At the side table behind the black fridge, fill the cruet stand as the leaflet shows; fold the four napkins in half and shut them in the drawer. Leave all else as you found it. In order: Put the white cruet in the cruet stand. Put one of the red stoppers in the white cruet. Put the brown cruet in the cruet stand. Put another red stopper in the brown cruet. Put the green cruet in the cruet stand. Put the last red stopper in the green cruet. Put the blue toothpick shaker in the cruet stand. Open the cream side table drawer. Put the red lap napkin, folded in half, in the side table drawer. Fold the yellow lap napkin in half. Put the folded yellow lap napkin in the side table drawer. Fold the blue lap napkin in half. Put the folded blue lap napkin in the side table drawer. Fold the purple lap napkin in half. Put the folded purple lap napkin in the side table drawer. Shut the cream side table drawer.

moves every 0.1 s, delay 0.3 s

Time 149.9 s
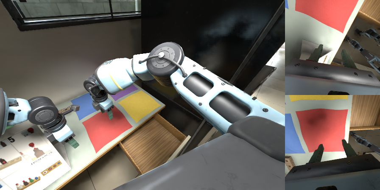C541 R452620341500600499578499438060e520534321 L421619305500600500578500438061e385520257 E478542

B507503491
hold
hold
hold
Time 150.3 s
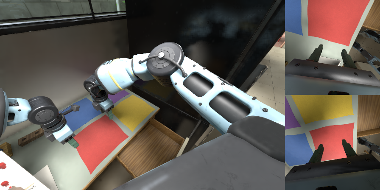C542 R452620341500600499578499438060e520534319 L421619305500600500578500438061e386520252 E478542

hold
hold
hold
hold
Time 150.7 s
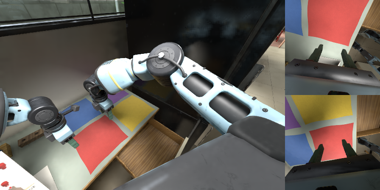C541 R451620341500600499578499438060e519534320 L421619306500600500578500438061e385520253 E478542

hold
hold
E502501
E519506
